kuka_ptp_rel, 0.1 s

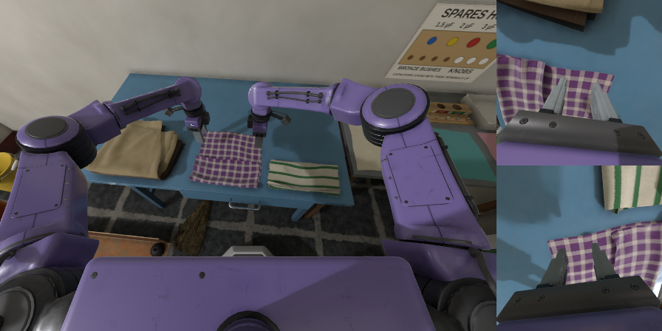R joints 102 8 54 67 -40 -78 -13, 570 -44 857, -4 0 -100, -99 11 4, 43. L joints 90 31 75 71 -56 -92 -30, 594 190 857, -4 0 -100, 99 -11 -4, 43. Torso joints 738. Base. Head 0 60. Camera 117 0 1437, 50 0 -87, 0 -100 0

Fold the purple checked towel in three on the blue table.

R: PTP_REL {A1 -0.71, A2 -0.49, A3 0.14, A4 -1.79, A5 0.28, A6 -0.50, A7 -0.81}
L: PTP_REL {A1 -0.50, A2 -1.19, A3 0.22, A4 -2.33, A5 0.19, A6 -0.07, A7 -1.07}
